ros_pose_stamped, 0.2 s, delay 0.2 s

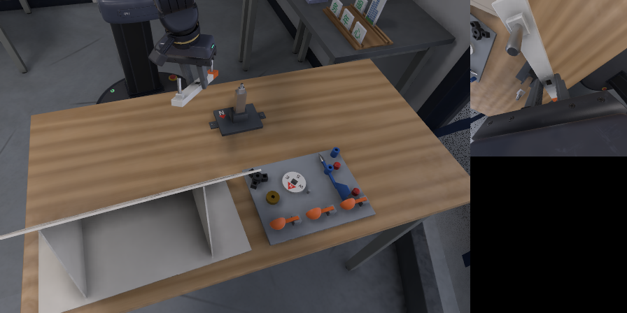R 608 57 149, 3 17 -99, -61 -78 -15, 26. Base. Camera 1158 -113 665, -50 27 -82, 39 92 7
pose: {position: {x: 0.6081, y: 0.0571, z: 0.1493}, orientation: {x: -0.942, y: 0.323, z: 0.012, w: 0.085}}
gripper: {position: 0.0256}
base: {forward: 0.0000, left: 0.0000, turn_left: 0.000}

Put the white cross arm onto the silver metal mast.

pose: {position: {x: 0.6171, y: 0.0886, z: 0.1602}, orientation: {x: -0.880, y: 0.456, z: 0.044, w: 0.122}}
gripper: {position: 0.0005}
